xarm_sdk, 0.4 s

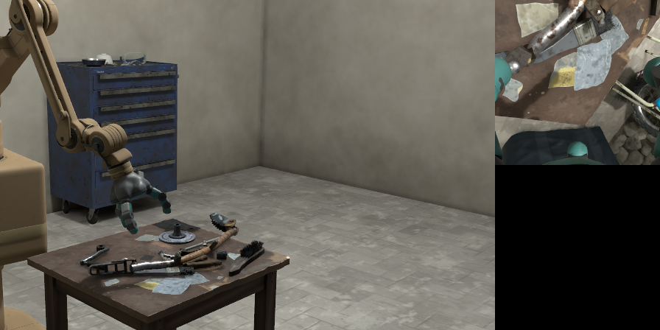R 243 -570 756, 26 -29 -92, 12 -94 33, 115, tips 0 -68 120, 59 34 119, -59 34 120. Camera -617 -1948 1262, 65 73 -22, 75 -66 3
arm.set_servo_cartesian([243.5, -569.6, 755.5, 160.2, -12.1, 11.5])
arm.set_gripper_position(737)
arm.move_thumb(0.0, -68.0, 119.7)
arm.move_index(58.8, 34.0, 119.5)
arm.move_middle(-58.8, 33.9, 119.5)

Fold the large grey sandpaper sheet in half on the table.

arm.set_servo_cartesian([242.8, -586.1, 721.5, 165.3, -4.7, 25.0])
arm.set_gripper_position(740)
arm.move_thumb(0.0, -68.0, 119.9)
arm.move_index(59.4, 33.6, 119.4)
arm.move_middle(-59.4, 33.6, 119.4)
